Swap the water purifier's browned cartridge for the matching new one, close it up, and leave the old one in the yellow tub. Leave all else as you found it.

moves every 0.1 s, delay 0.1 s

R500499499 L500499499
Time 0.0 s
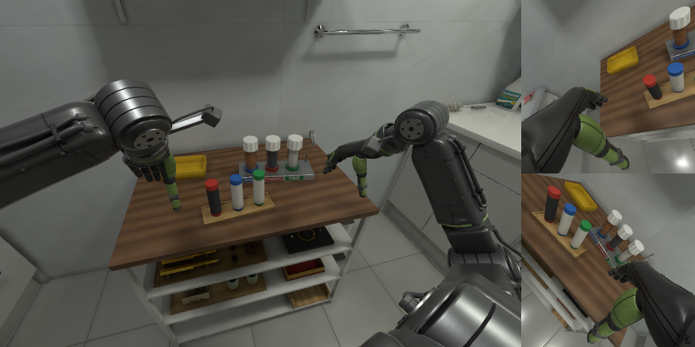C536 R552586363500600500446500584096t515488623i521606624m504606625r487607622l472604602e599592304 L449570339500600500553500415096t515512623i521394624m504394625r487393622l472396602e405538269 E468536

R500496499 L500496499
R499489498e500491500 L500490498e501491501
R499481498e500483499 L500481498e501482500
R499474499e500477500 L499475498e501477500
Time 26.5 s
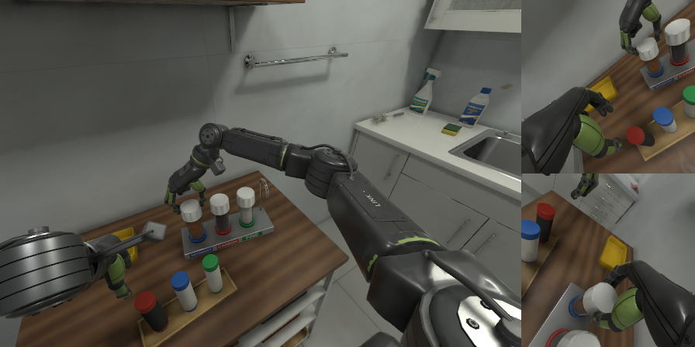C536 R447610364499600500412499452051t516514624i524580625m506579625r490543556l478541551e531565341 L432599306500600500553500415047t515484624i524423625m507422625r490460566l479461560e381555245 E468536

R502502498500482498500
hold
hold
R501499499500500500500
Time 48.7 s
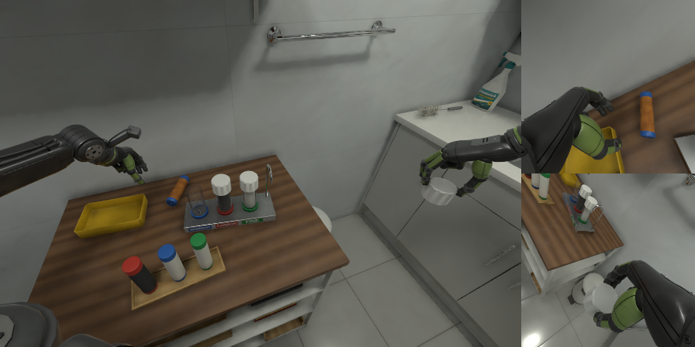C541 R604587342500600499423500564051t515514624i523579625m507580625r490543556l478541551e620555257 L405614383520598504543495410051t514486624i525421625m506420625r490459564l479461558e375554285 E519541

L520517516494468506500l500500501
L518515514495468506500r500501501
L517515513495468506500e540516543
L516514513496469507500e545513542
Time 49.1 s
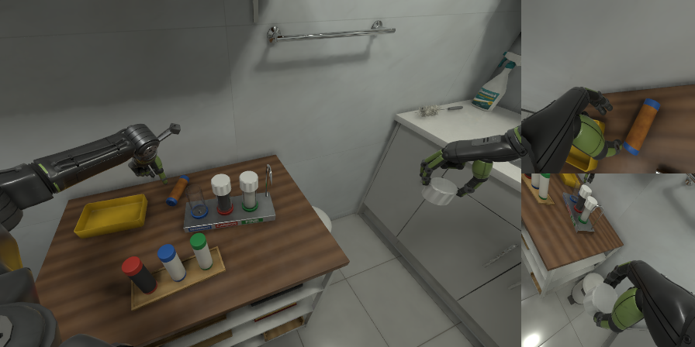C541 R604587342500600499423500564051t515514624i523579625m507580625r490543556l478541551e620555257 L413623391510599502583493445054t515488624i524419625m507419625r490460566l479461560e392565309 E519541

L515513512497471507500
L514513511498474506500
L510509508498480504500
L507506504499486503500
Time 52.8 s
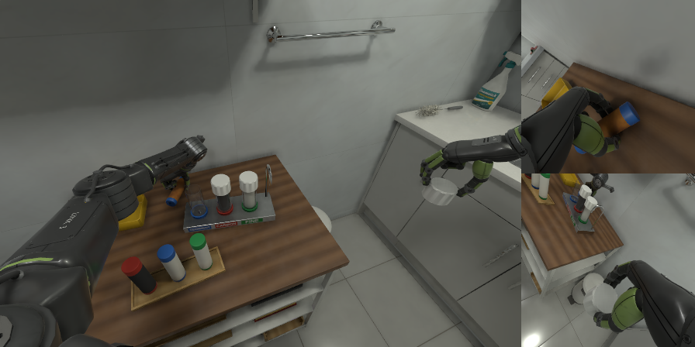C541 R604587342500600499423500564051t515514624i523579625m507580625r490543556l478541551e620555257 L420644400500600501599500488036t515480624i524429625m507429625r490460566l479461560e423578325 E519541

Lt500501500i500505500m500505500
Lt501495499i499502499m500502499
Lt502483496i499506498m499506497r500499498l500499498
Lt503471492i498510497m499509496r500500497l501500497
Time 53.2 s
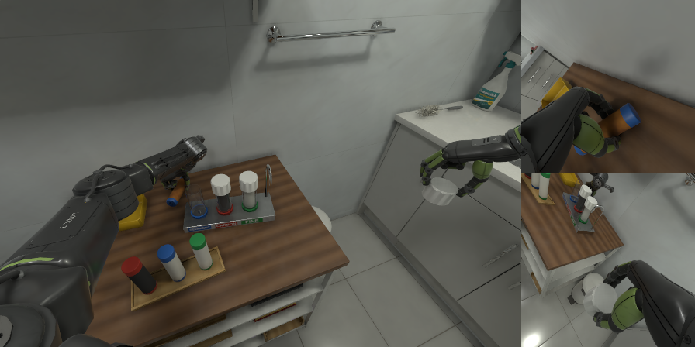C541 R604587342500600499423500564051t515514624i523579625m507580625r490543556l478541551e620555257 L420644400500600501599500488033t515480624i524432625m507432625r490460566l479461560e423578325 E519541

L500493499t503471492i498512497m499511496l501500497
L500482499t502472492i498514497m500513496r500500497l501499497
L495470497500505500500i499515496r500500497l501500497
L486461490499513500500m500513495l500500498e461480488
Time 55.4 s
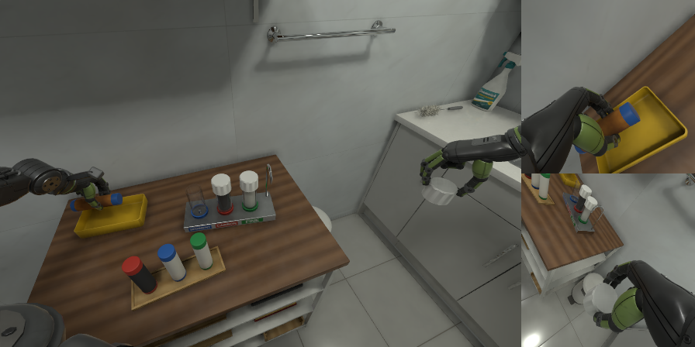C541 R605587342500600499423500564051t515514624i524579625m506580625r490543556l478541551e621555257 L373626367500600500523500403030t515477624i524432625m507432625r490458556l478459551e371549274 E519541

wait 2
L503506499500499500500
L505516499500498500500
L504522499
L502523498500499501500
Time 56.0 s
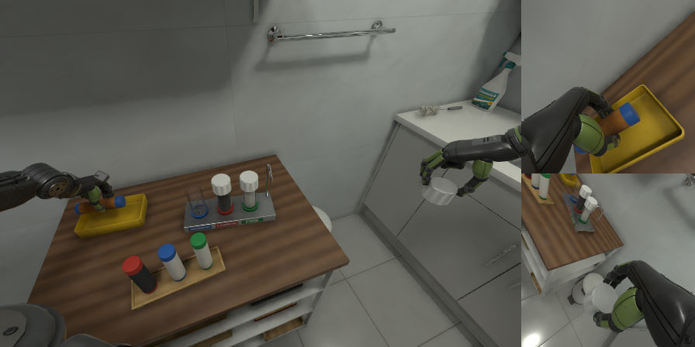C541 R605587342500600499423500564051t515514624i524579625m506580625r490543556l478541551e620555257 L374633368500600500525500403030t515477624i524432625m507432625r490458556l478459551e372550276 E519541

L501519498
L500515498
L501512499
L501511499
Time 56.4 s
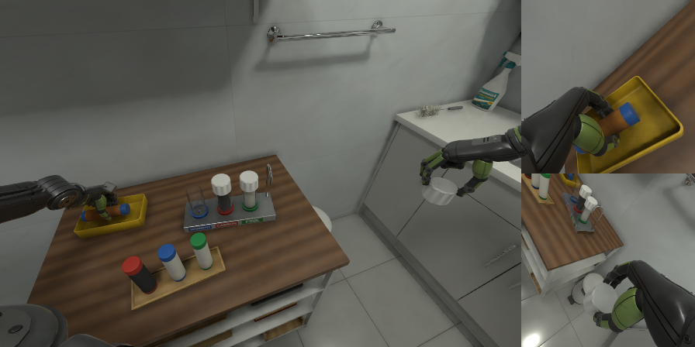C541 R605587342500600499423500564051t515514624i524579625m506580625r490543556l478541551e621555257 L374640367500600500525500403030t515477624i524432625m507432625r490458556l478459551e373552279 E519541

L500506498
hold
L501498499
hold
Lt502479494i498510497m499510497r500499500
Lt501493499i499504499m500503499r500499500
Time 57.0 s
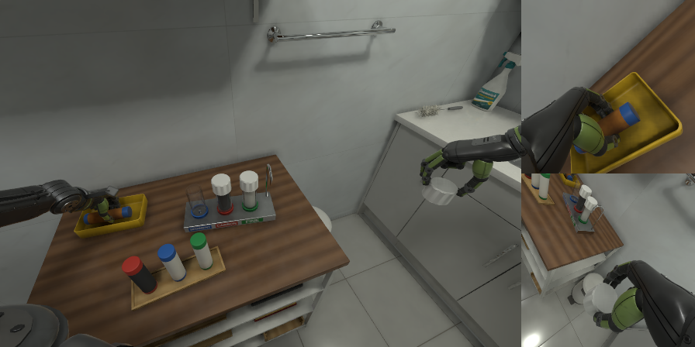C541 R605587342500600499423500564051t515514624i524579625m506580625r490543556l478541551e621555257 L374643367499600500525500403030t515477624i524432625m507432625r490458556l478459551e373553280 E519541

Lt500501500i500499500m500499500r500501500
Lt500503500i501497500m500497500r500501500
Lt500504500i500495500m500495500
Lt500507500i500491500m500491500r500501504l500500503
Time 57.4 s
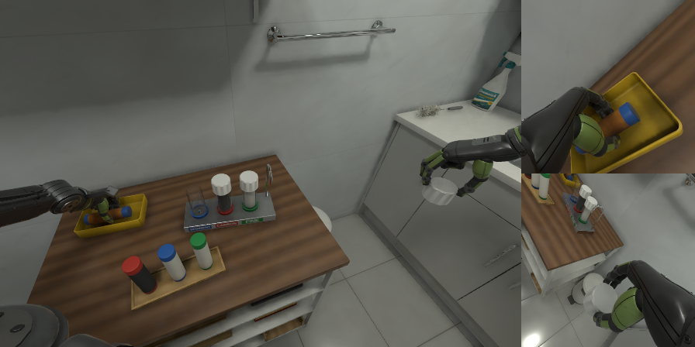C541 R605587342500600499423500564051t515514624i524579625m506580625r490543556l478541551e621555257 L374643367499600500525500403035t515480624i524430625m507430625r490458556l478459551e373553280 E519541

Lt500505500i500493500m500494500l500501503
Lt500502500i500496500r500501507l501502506
L500497499l500501503
L500489499t500499500r500500504l500500503
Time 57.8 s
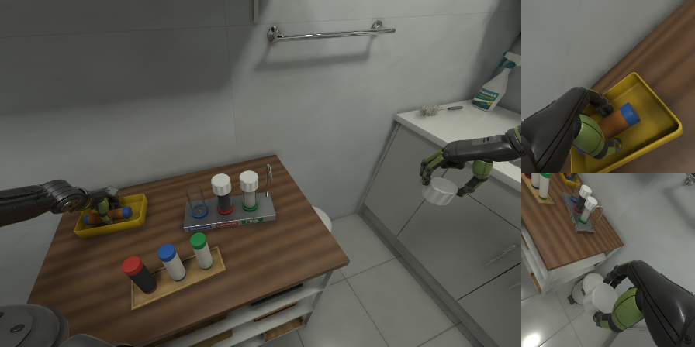C541 R605587342500600499423500564051t515514624i524579625m506580625r490543556l478541551e620555257 L374642367499600500525500403048t515485624i524422625m507422625r490459562l479460556e373553280 E519541

L501478499l500500502
L501465499r500500502
L502454499500501500500
L506446498500503500500l500500501
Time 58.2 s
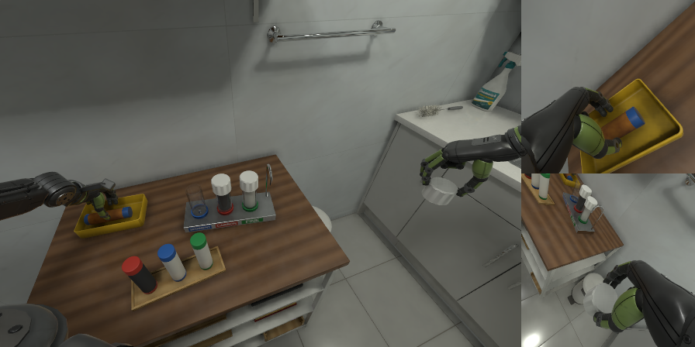C541 R605587342500600499423500564051t515514624i524579625m506580625r490543556l478541551e621555257 L374631367499600500525500403047t515485624i524422625m507422625r490459565l478460558e372549275 E519541

L512443496500505500500
L520444494500505499500
L528449492500505499500e498496488
L538456489500506500500l501501501e498501490
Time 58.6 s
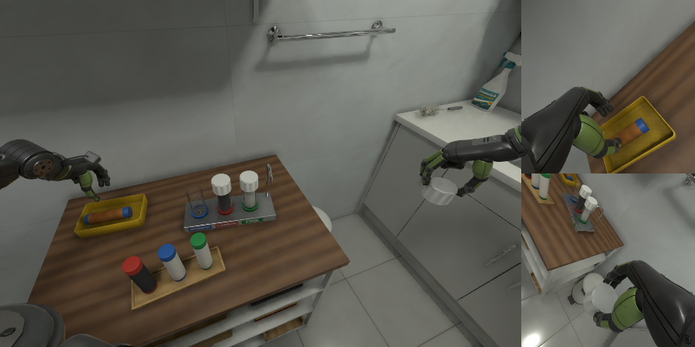C541 R605587342500600499423500564051t515514624i524579625m506580625r490543556l478541551e620554257 L381608366500600500519500402047t515485624i524422625m507422625r490459566l478460559e370545268 E519541

L545462487500507500500
Rt500523496i498489499 L550471486499507500500
L554479485499507499500
L557487484500507499500
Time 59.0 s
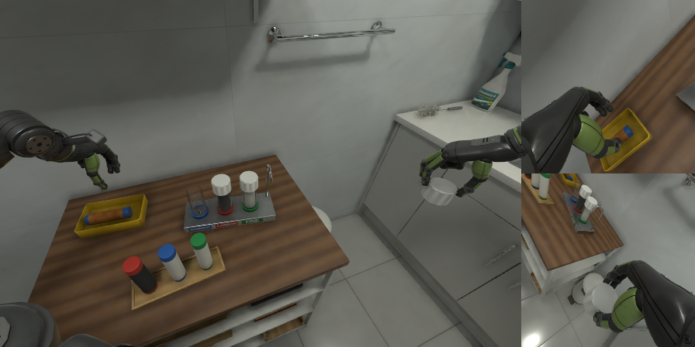C541 R605587343500600499423500564051t515514624i524579626m506580625r490543556l478541551e620555258 L400594360499600500509500400047t515485624i524422625m507422625r490460566l479461560e370546267 E519541

L557492483500507500500
L557497483500507500500
L558500483500508499500
L558503483500508499500
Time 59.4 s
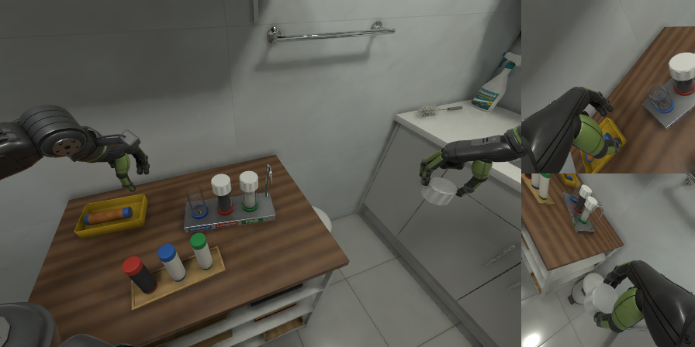C541 R604587342500600499423500564051t515514624i523579626m506580625r490543556l478541551e620555258 L425591353499600500498500400047t515485624i524422625m507422625r490460566l479461560e371549275 E519541

L557506483500508500500
L557507483500508500500
L557507483499508499500
L557507483499508499500
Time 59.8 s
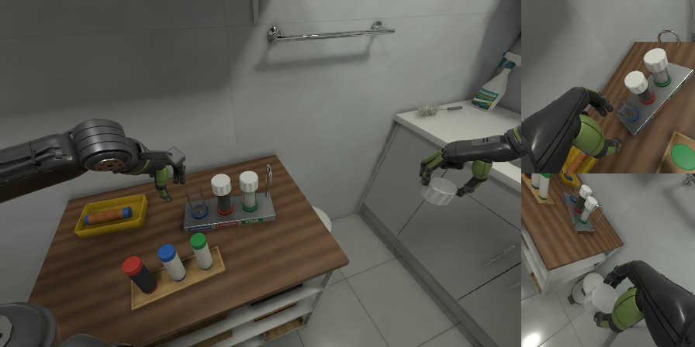C541 R604587342500600499423500564051t515514624i523579626m506580625r490543556l478541551e620555257 L447594347499600500487500401047t515485624i524422625m507422625r490460566l479461560e376554288 E519541

L556507483500507500500e534519548
L557508483500507500500
L557507483500507499500
L557508482500508499500
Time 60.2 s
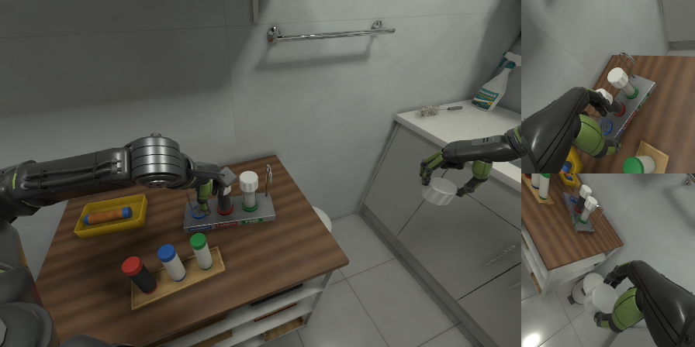C541 R604587342500600499423500564051t515514624i523579626m506580625r490543556l478541551e620555257 L475598339500600499475499403047t515485624i524422625m507422625r490460566l479461560e396565313 E519541

L556508482500507500500
L556508483500506500500e560514531
L557507483500507500500e559510526
L556507483500507499500e560510518
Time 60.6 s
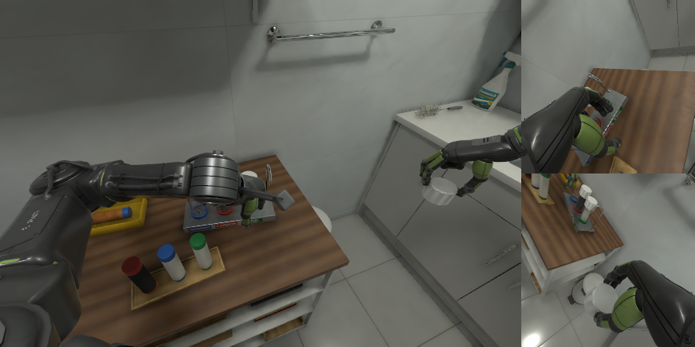C541 R604587342500600499423500564051t515514624i523579626m506580625r490543556l478541551e620555257 L496602333500600499467499406047t515485624i524422625m507422625r490460566l479461560e415571324 E519541

L555507483501506499500e559509513
L552507484501505499500e555506508
L546506485500504500500
L534505489
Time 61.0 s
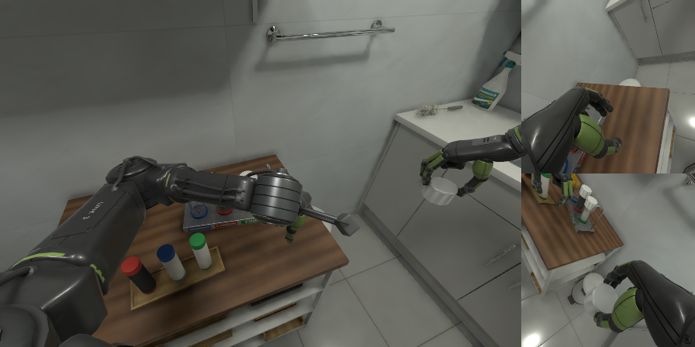C541 R604587342499600499423500564051t515514624i523579626m506580625r490543556l478541551e620554257 L520605326500600500458500409047t515485624i524422625m507422625r490460566l479461560e440574330 E519541

L523503493500502499500
L510501496
hold
L498499499
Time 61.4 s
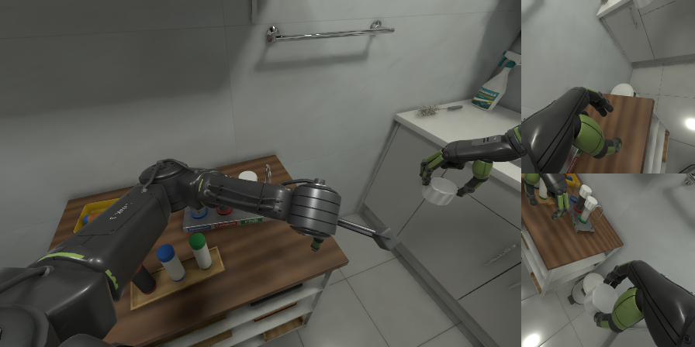C541 R604587342499600499423500564051t515514624i523579626m506580625r490543556l478541551e620555257 L532607323500600500455500411047t515485624i524422625m507422625r490460566l479461560e451575330 E519541

hold
hold
hold
Rt502523495 L498499500
L497499500
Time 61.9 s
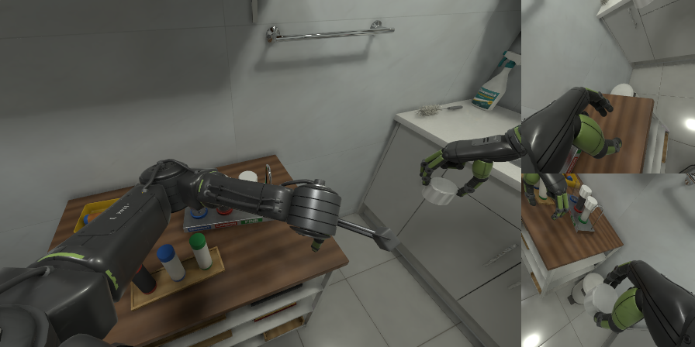C541 R604587342499600499423500564051t515514624i523579626m506580625r490543556l478541551e620555257 L532607323500600500455500411047t515485624i524422625m507422625r490460566l479461560e451575330 E519541

hold
hold
hold
B500500503
B500501510
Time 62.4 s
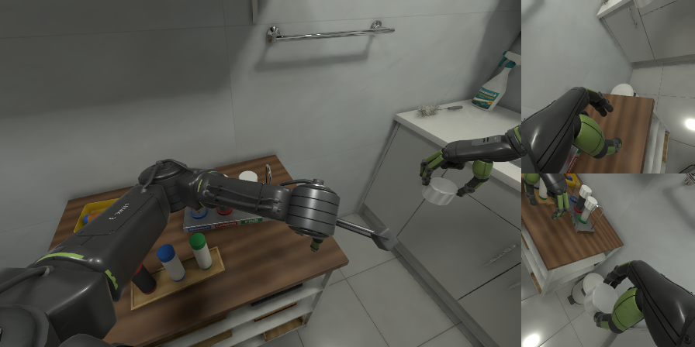C541 R604587342499600499423500564051t515514624i523579626m506580625r490543556l478541551e620555257 L531607323500600500455500411047t515485624i524422625m507422625r490460566l479461560e451575330 E519541

B500502521
B500503533
B500504544
B500505553
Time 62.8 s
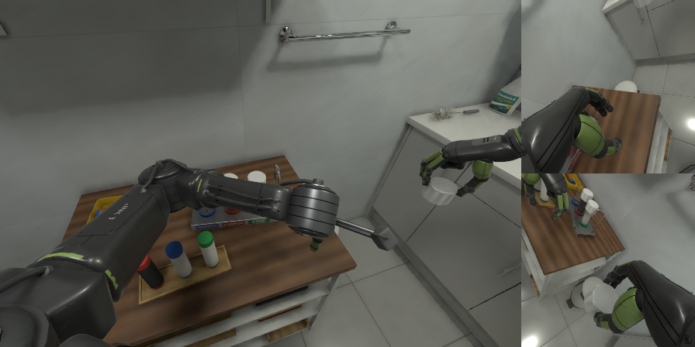C541 R604587342499600499423500564051t515514624i523579626m506580625r490543556l478541551e619555260 L531607323500600500455500411047t515485624i524422625m507422625r490460566l479461560e448575329 E519541

B500505561
B500506568
B499507572
B499507576
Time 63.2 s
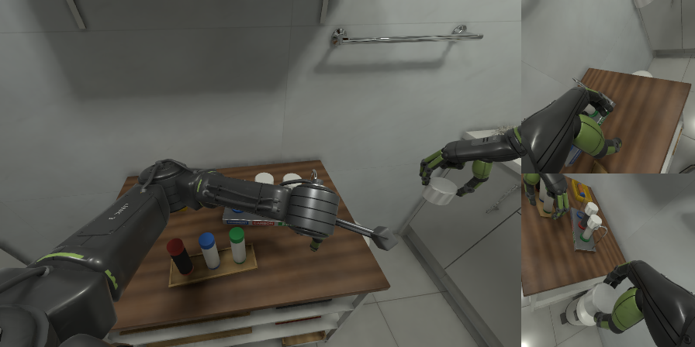C541 R604587342499600499423500564051t515514624i523579626m506580625r490543556l478541551e620555257 L531607323500600500455500411047t515485624i524422625m507422625r490460566l479461560e451575330 E519541

B500507578
B500507578
B500507577
B499506573
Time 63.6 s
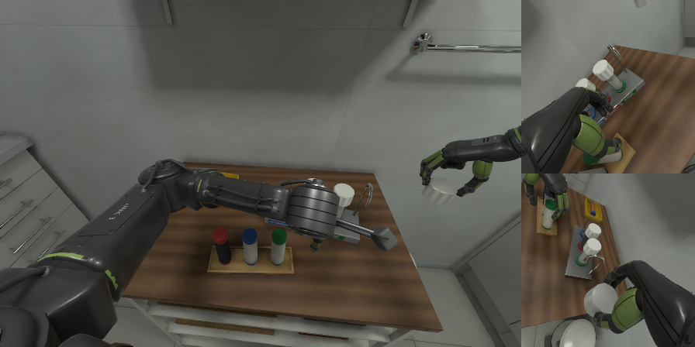C541 R604587342499600499423500564051t515514624i523579626m506580625r490543556l478541551e618555261 L531607323500600500455500411047t515485624i524422625m507422625r490460566l479461560e448575329 E519541

B499506568
B500505561
L499499499 B500504553
B500504545
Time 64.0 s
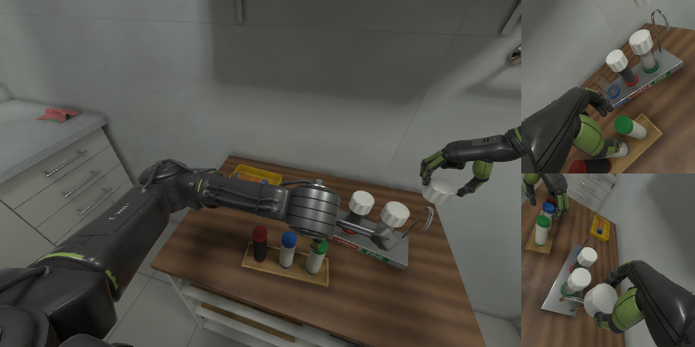C541 R604587342500600499423500564051t515514624i523579626m506580625r490543556l478541551e619555259 L531607323500600500455500411047t515485624i524422625m507422625r490460566l479461560e449575329 E519541

B500503534
B500502523
B500501511
hold
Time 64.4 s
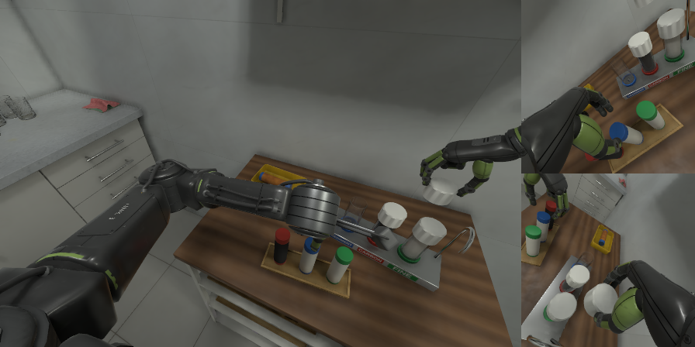C541 R604587342500600499423500564051t515514624i523579626m506580625r490543556l478541551e620555257 L531607323500600500455500411047t515485624i524422625m507422625r490460566l479461560e451575330 E519541

hold
L497507500 B500500500
L495514500
L495516500
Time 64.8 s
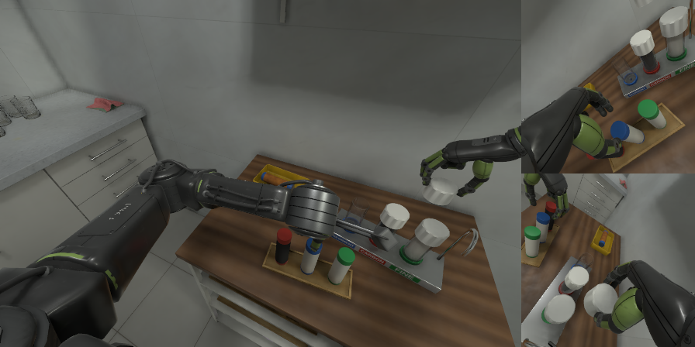C541 R604587342499600499423500564051t515514624i523579626m506580625r490543556l478541551e620555257 L531609323500600500455500411047t515485624i524422625m507422625r490460566l479461560e449577330 E519541

L498515499
L499514499
L499512499
L499507499
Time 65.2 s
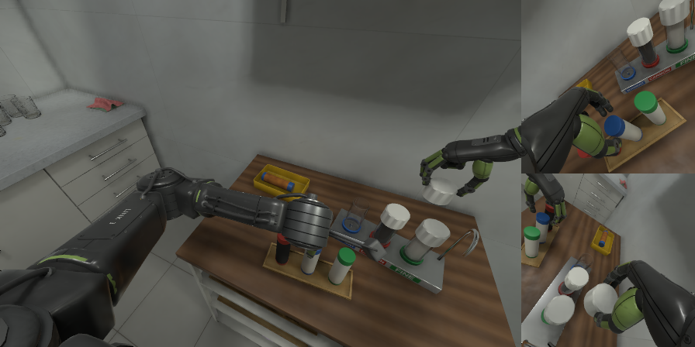C541 R604587342499600499423500564051t515514624i523579626m506580625r490543556l478541551e620555257 L530615323500600500455500411047t515485624i524422625m507422625r490460566l479461560e449580328 E519541

hold
hold
hold
Lt500495500i500505500m500505500
hold
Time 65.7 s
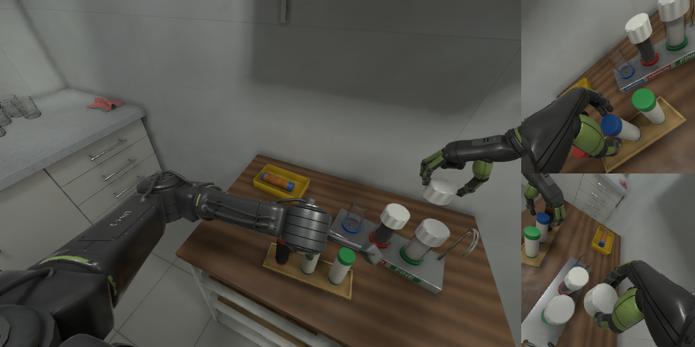C541 R604587342499600499423500564051t515514624i523579626m506580625r490543556l478541551e620555257 L530617323500600500455500411045t515484624i524423625m507423625r490460566l479461560e448581328 E519541

Lt500495500i500505500m500505500
Lt500496500i500505500m500505500
Lt500496500i500505500m500505500
Lt500496500i500505500m500505500
